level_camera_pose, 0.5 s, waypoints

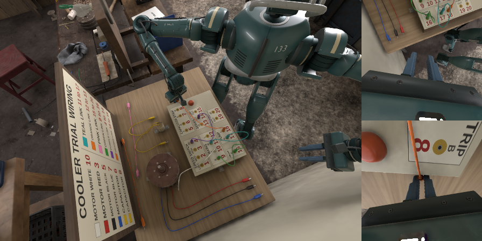R -90 809 493, -10 99 13, -77 0 -64, 12. L 395 618 131, -51 85 12, 22 0 97, 25. Base. Camera 1598, -7 91 41, 100 8 0
R478702373490599513423500436012 L599654283449585512522500597025 B500500500

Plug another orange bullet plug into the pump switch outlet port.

R491663365505600503442505419000
